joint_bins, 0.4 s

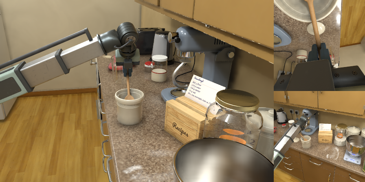R joints 3 112 128 128 31 -106 103, 767 76 181, 7 49 -87, -99 10 -3, 10. Camera 608 -926 552, 18 89 -41, 98 -19 1

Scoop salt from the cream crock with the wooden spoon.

113 130 131 131 91 124 131 0
